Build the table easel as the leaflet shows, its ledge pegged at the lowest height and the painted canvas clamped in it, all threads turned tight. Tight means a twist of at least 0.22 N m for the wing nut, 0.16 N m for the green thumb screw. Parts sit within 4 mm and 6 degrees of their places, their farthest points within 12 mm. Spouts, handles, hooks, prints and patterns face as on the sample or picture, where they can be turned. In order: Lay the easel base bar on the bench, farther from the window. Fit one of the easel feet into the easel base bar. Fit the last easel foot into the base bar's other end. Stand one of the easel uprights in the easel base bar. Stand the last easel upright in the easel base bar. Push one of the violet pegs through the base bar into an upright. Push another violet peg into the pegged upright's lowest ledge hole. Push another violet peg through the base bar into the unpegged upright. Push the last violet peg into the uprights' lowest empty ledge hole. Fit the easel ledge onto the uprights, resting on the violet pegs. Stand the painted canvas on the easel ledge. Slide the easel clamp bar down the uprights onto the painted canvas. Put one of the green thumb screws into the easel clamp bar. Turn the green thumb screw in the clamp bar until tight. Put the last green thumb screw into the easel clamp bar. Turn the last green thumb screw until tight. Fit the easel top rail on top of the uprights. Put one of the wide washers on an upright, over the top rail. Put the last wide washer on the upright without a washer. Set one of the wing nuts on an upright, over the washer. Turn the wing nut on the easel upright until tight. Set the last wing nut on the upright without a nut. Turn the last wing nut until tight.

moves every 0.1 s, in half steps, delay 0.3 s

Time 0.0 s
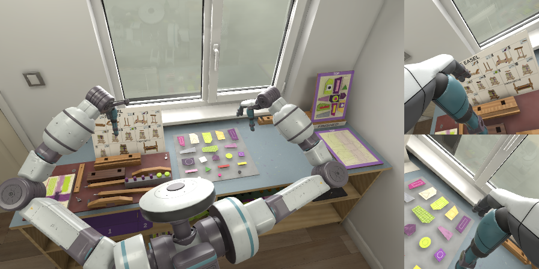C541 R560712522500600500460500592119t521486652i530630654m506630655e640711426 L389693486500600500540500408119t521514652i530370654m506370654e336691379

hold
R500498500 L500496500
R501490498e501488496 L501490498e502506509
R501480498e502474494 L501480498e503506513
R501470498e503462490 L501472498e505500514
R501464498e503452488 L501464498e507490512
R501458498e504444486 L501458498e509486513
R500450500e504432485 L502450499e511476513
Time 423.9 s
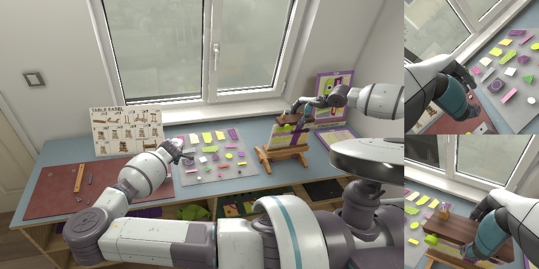C541 R624698512466594492477500597054t522515653i530588655m506589654e729621413 L464735468495599516496515401038t522471653i534413655m509412654e423664329

L430558475486502496500
L459554485e500502506
L483546493
L498526499500500500500
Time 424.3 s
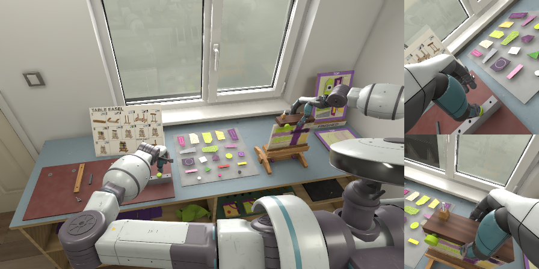C541 R624698512466594492477500597054t522515653i530588655m506589654e729621413 L446745462500600503494503400038t522471653i534413655m509412654e423661326

hold
hold
hold
L499510502498502499500
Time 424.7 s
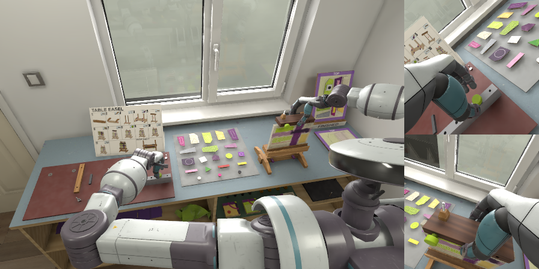C541 R624698512467594492477500597054t522515653i530588655m506589654e729621413 L442753461500600501494501400038t522471653i534413655m509412654e423662327

L499522502498504499500
L499528502
L499526502
L500524500
L500520500
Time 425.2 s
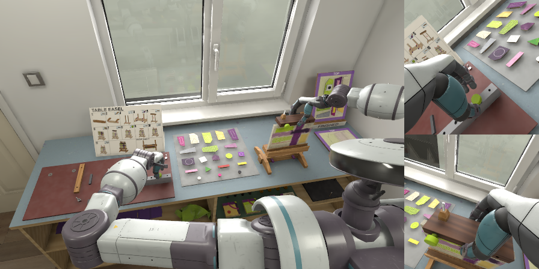C541 R624698512466594492477500597054t522515653i530588655m506589654e729621413 L442755461501600500492500400038t522471653i534413655m509412654e423663328

L500512500
hold
hold
Lt500499500i500502500m500502500
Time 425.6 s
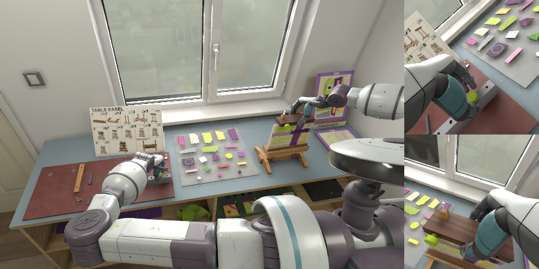C541 R624698512467594492477500597054t522515653i530588655m506589654e729621413 L442760461501600500492500400038t522471653i534413655m509412654e424665329

Lt500496500i500506500m500505500
hold
Lt500496500i500506500m500505500
Lt500496500i500506500m500505500
Lt500496500i500506500m500505500
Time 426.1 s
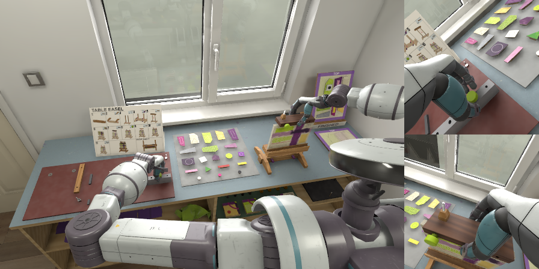C541 R624698512467594492477500597054t522515653i530588655m506589654e729621413 L442760461501600500492500400035t522470653i534415655m509414654e424665329

Lt499496500i500506500m500505500
Lt499499500i500501500m500505500
Lt500501500m500505500
Lt500497499i499504499m500501499
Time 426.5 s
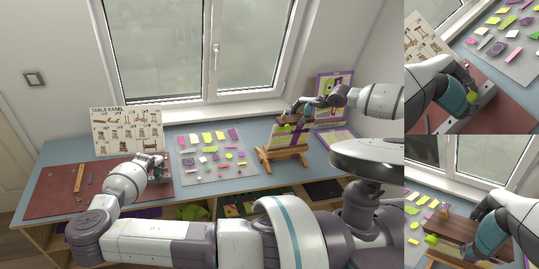C541 R624698512467594492477500597054t522515653i530588655m506589654e729621413 L442760461501600500492500400023t522465653i534423655m509421654e424665329

Lt501491498i499506498m500502498
hold
Lt501491498i499507498m500503499
L501500498t501490498m500504499
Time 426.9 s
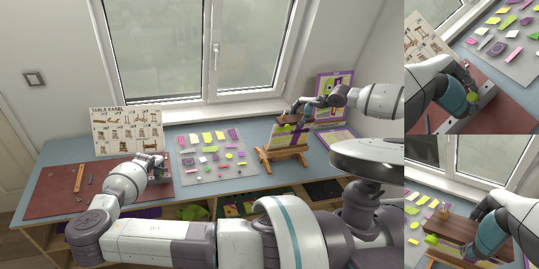C541 R624698512466594492477500597054t522515653i530588655m506589654e729621413 L442760462501600500492500400021t521466653i534424655m509424655e424665329

Lt501489497i499508498m500505498
Lt501488497i499509498
Li499509497m500506497
L501498498
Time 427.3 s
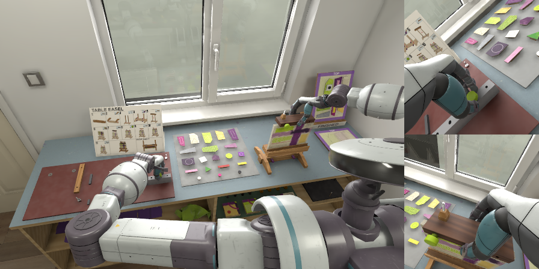C541 R624698512467594492477500597054t522515653i530588655m506589654e729621413 L442760462501600500492500400019t522463653i534424655m509423654e424665329

L501486498m499506498
L501470498
L500454500
L500450500
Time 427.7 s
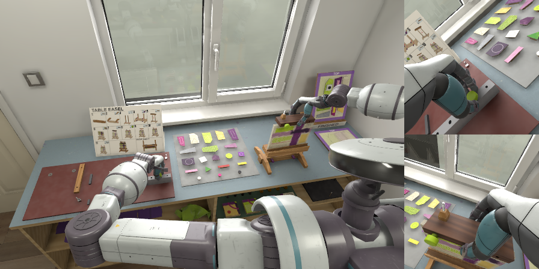C541 R624698512467594492477500597054t522515653i530588655m506589654e729621413 L442760462501600500492500400019t522462653i534424655m509424654e424665329

L502456501
L502466501
L500480500
hold
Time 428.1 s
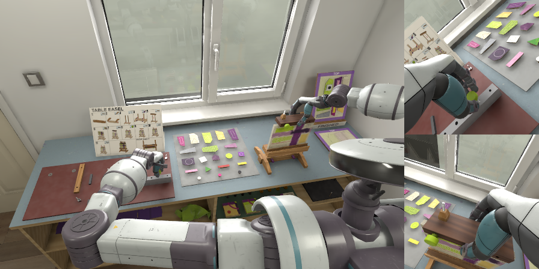C541 R624698512466594492477500597054t522515653i530588655m506589654e729621413 L442752461500600500492500400018t521463653i534425655m508424654e423663327

hold
hold
L519496505503500503500
L543490509507500504500
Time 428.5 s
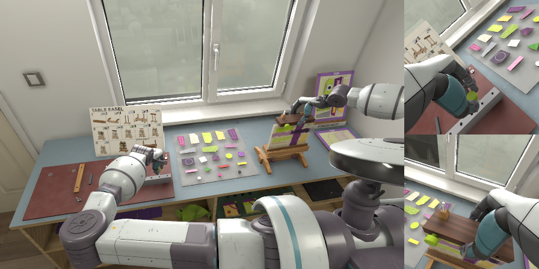C541 R624698512467594492477500597054t522515653i530588655m506589654e729621413 L442748461501600500492500400018t521463653i534425655m508424654e423661326

L573482513511502505500
L593478517515502506500
L607474518516500509500
L611474517516500509500
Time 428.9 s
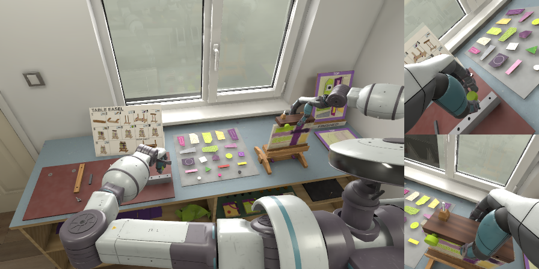C541 R624698512467594492477500597054t522515653i530588655m506589654e729621413 L447746463499600504492503400018t521463653i534425655m508424654e423662326

L612474515518502509500e505520526
L613476512519502507500e508524531
L613474510519502507500e510530534
L614476508517502507500
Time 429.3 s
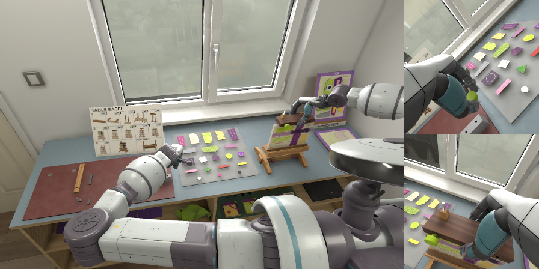C541 R624698512467594492477500597054t522515653i530588655m506589654e729621413 L469741467493599515491514401018t521463653i534425655m508424654e424665329

L614478508518502509500
L612478505518502509500
L613478503518502509500
L613476503518502509500e531558562
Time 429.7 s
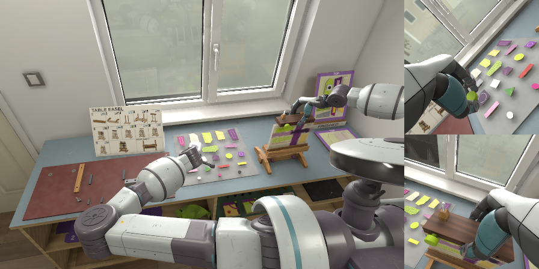C541 R624698512467594492477500597054t522515653i530588655m506589654e729621413 L492735469488595528489526404018t521463653i534425655m508424654e425671336

L616478500518502509500e538560568
L616478500520502510500e545564570
L614480499520502510500e552570570
L615480497520504510500e560570570
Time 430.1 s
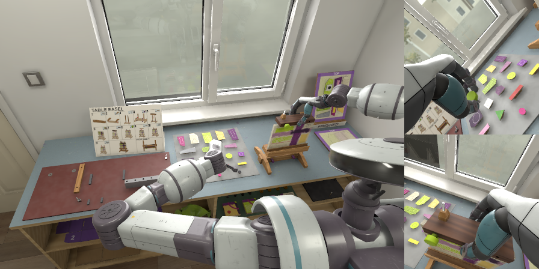C541 R624698512467594492477500597054t522515653i530588655m506589654e729621413 L515730470482590540485538409018t521463653i534425655m508424654e431683348

L615480496518504509500e566570571
L613478497520502510500e574568572
L613480497521502508500e580566571
L615480496521504508500e585560568
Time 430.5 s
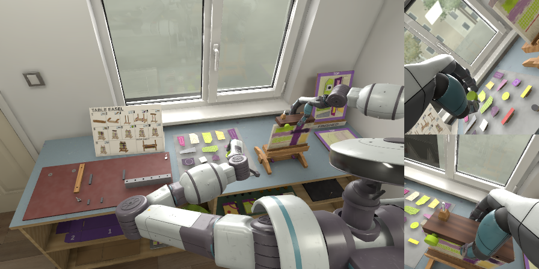C541 R624698512467594492477500597054t522515653i530588655m506589654e728621413 L542725471477581554480551416018t521463653i534425655m508424654e445700366

L615482496520504510500e590556565
L613480495522504510500e593552564
L613480495522504510500e596546561
L613480495522504510500e597540557
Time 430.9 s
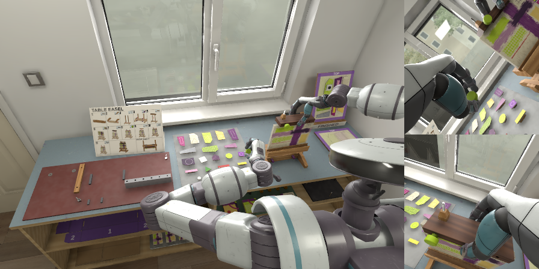C541 R624698512467594492477500597054t522515653i530588655m506589654e729621413 L562721470474572564476560424018t521463653i534425655m508424654e457710377

L614476499523504508500e598530553
L612482499523506508500e597526549
L612480499524506511500e595520548
L612480501526506511500e595514546
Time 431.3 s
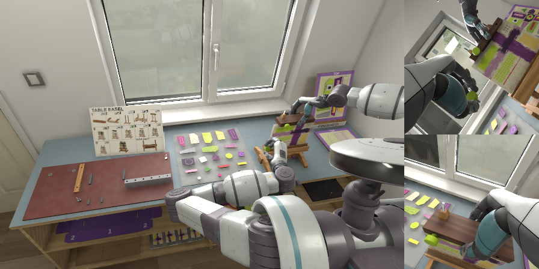C541 R624698512467594492477500597054t522515653i530588655m506589654e728621413 L589715470471557577469570436018t521463653i534425655m508424654e483721393

L612478505527506509500e594506544
L611480509527506509500e591500541
L610478513528508510500e589492538
L606476520530508510500e583486537
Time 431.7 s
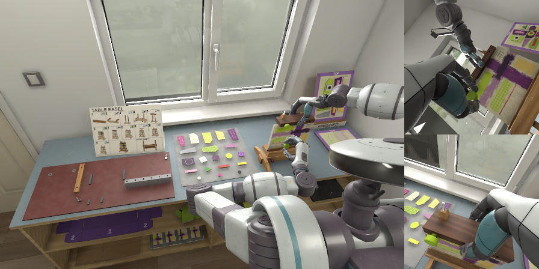C541 R624698512467594492477500597054t522515653i530588655m506589654e729621413 L609710471470543586463577449018t521463653i534425655m508424654e498724400

L603474532532508511500e577478539
L596476542532510511500e570470539
L574478557530510510500e550464536
L546482568525508507500e531464531
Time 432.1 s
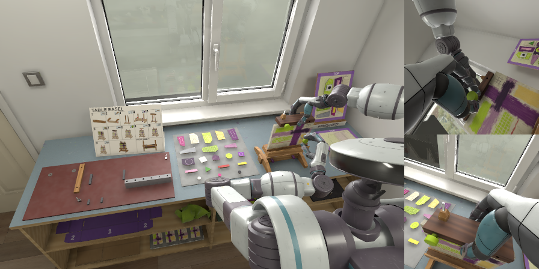C541 R624698512467594492477500597054t522515653i530588655m506589654e728621413 L632704474472522593455583467018t521463653i534425655m508424654e517723408

L518488565515506504500e511470522
L499496551e498480514
L492498529
Rt501534494i499479495m500489497 L495502511
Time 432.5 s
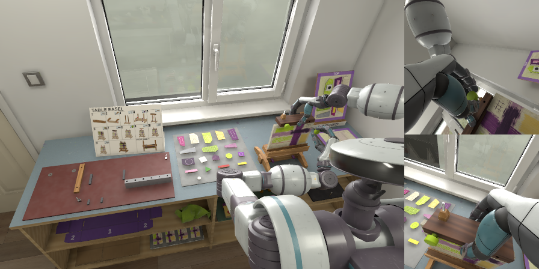C541 R624698512467594492477500597054t522515653i530588655m506589654e729621413 L646699486476500597449585487018t521463653i534425655m508424654e529717416

hold
hold
L499498504
L498496508
L497496510
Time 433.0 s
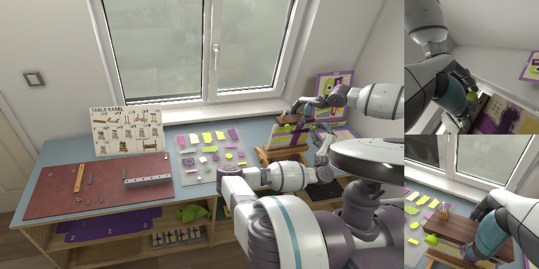C541 R624698512467594492477500597054t521515653i530589655m506589654e729621413 L645699492477499597448585488018t521463653i534425655m508424654e529714418

L498500508
L498500506
L498500506
L498500508
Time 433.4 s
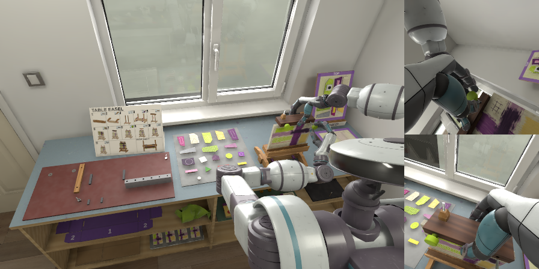C541 R624698512466594492477500597054t521515653i530589655m506589654e729621413 L645698493477499597448585488018t521463653i534425655m508424654e529714418

L498500508
hold
hold
hold
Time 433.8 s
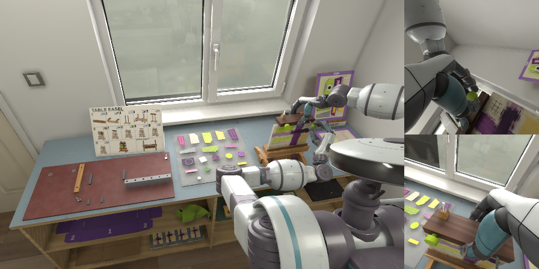C541 R624698512466594492477500597054t521515653i530589655m506589654e729621413 L645699494477499597448585488018t521463653i534425655m508424654e528714418

L498500506
L497500512501498498500
L495500519
L496500522
L494498521e496488507
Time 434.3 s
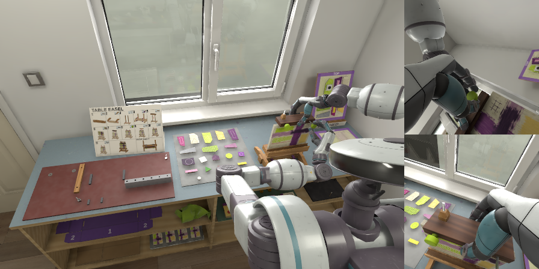C541 R624698512466594492477500597054t521515653i530589655m506589654e729621413 L644698495477499597448585488018t521463653i534425655m508424654e528713418

L495500517
hold
L499500504
hold
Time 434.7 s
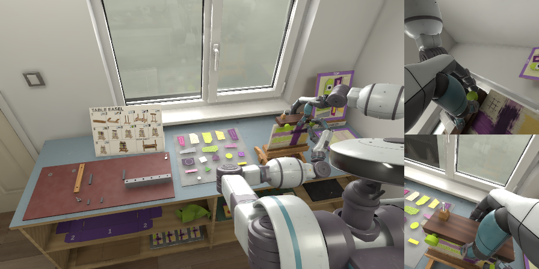C541 R624698512466594492477500597054t521515653i530589655m506589654e729621413 L643698499476499597449585488018t521463653i534425655m508424654e529713419

hold
L500500500t501494499i499504499m500502499
L501500498t499500500i500501500m500501500
Lt500501500i500499500m500499500
hold
L500500500500500494500t500501500i500499500m500499500
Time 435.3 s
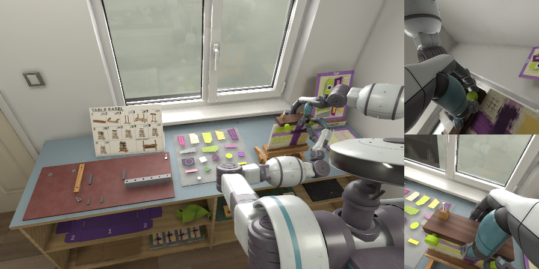C541 R624698512467594492477500597054t521515653i530589655m506589654e729621413 L643698500476499597449585488019t521464653i535424655m508424654e529712419

L501500498500500485500i500499500m500498500
L501498498501498473500t500505500i500494500m500494500
L501498498501498467500t500507500i500489499m500489500
L501496498501496465500t500505500i499490499m500492500e537522487
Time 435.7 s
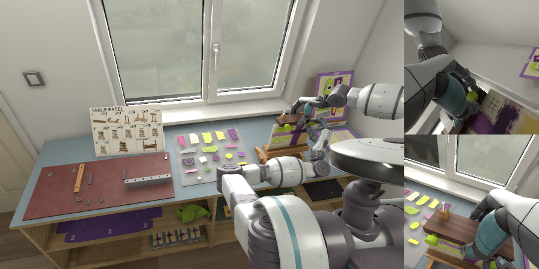C541 R624698512467594492477500597054t521515653i530589655m506589654e729621413 L643698500476500597452587488022t521465653i535423655m508423654e529712419

L502498499501496465500t500502500i499495500
L502496499501496471500i499500500
L497502497501498482500m501500500
L473496493501500490500i500501500
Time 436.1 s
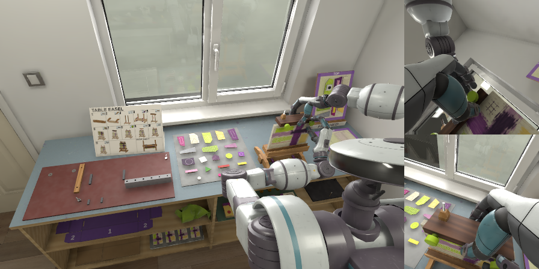C541 R624698512467594492477500597054t521515653i530589655m506589654e729621413 L643698500475506597473595487037t521471653i534413654m508414654e535717416

L451498489e456504494
L461512492e464504495
R500500500 L490526497e493506494
L523524508m499500500e527506499
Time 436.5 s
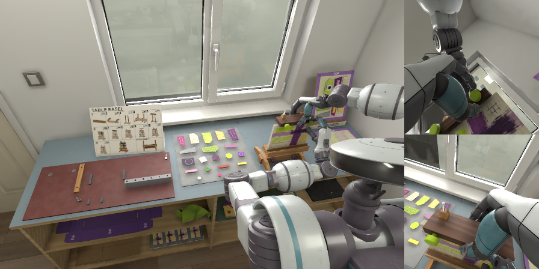C541 R624698512466594492477500597054t521515653i530589655m506589654e729621413 L640698499475509597485598487037t521471653i534414654m509413654e538721414

L549514511e551500503
L562516515i500504500e564500502
L560516516i500507499e564498502
L544500512i500506499
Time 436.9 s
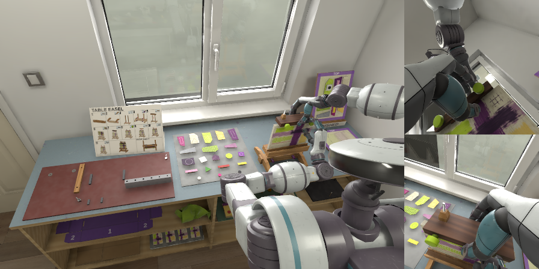C541 R624697512467594492477500597054t520515653i530589655m506590654e729621412 L641701499475508597486598488040t521471653i534408655m509413654e537721413

Rt505534494i499479494m501487496 L521484508498500501500i500502500m501507499
L484474498i500499500m500507499
L453478490m500502500
L436486485e432500500
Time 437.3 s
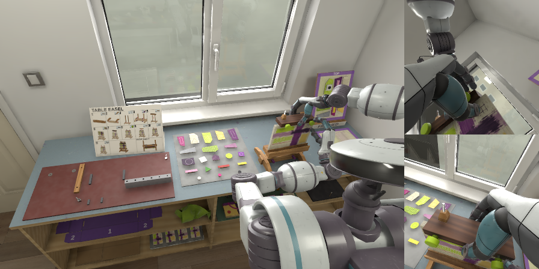C541 R624697512466594492477500597054t520515653i530589655m506590654e729621412 L649702501475508596485598488037t521471653i534415654m509411655e546721414

L438494485m500499500e434498499
L461512492m500499500
L492528500m500499500
L523524508
